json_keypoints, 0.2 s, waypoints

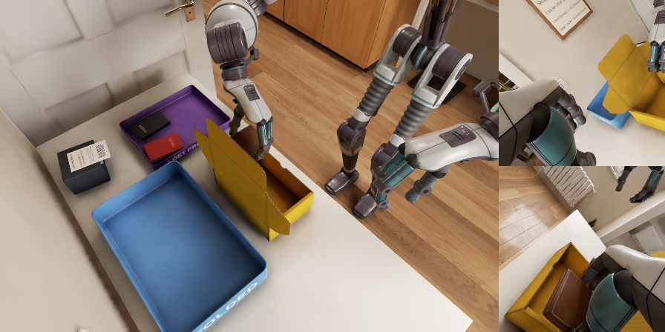R 715 -37 158, 33 2 -94, -1 100 2, 84, tips 21 3 154, 30 107 155, 6 108 154. L 656 340 301, 34 0 -94, -84 45 -31, 50, tips 22 -23 153, 30 -93 154, 6 -93 154. Base. Camera 1051 423 834, -35 -47 -81, -77 63 -4
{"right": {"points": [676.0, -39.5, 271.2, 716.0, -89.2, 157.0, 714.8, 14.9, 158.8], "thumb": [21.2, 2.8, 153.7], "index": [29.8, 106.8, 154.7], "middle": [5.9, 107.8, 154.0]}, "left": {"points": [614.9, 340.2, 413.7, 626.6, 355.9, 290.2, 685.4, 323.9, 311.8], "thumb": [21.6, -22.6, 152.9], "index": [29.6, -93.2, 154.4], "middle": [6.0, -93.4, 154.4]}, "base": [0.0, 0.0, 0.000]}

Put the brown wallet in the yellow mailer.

{"right": {"points": [685.8, 39.0, 247.7, 726.0, -3.7, 133.7, 726.5, 86.3, 135.7], "thumb": [22.0, 23.4, 153.8], "index": [29.6, 93.3, 153.7], "middle": [5.9, 101.5, 153.3]}, "left": {"points": [612.8, 339.5, 412.8, 626.3, 355.6, 289.5, 685.3, 323.3, 312.1], "thumb": [21.6, -22.3, 153.0], "index": [29.6, -92.5, 154.8], "middle": [6.0, -93.0, 154.0]}, "base": [-0.1, 0.4, 0.000]}
